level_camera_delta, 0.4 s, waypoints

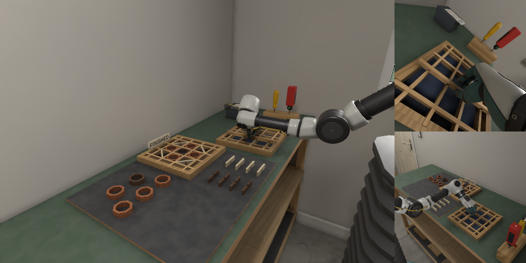R 245 431 1039, 2 99 12, 47 -12 88, 3, tips 15 40 124, 21 59 127, 3 57 125, -10 40 66, -21 39 59. Base. Camera 469, -1 36 93, 100 2 0

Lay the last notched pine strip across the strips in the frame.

R500503500502499498497t500510496i500495499m500495498r500500500l500500500 B500500500
